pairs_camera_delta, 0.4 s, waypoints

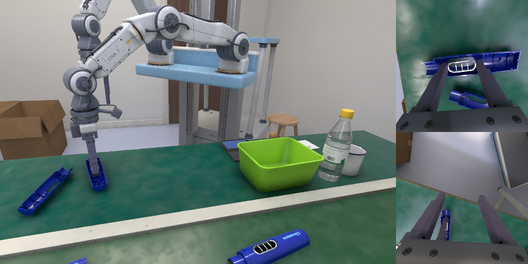R -358 -108 804, -4 92 39, 87 -16 47, 62. L -309 95 672, -3 92 39, 49 36 -80, 53. Camera 389, 4 -92 -39

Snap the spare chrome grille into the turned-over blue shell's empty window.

R: position x=+1 y=+0 z=+0 rotation rx=+0.0 ry=-0.1 rz=+0.0 | L: position x=+0 y=+5 z=+2 rotation rx=+0.0 ry=-0.8 rz=-0.3 grip=+10
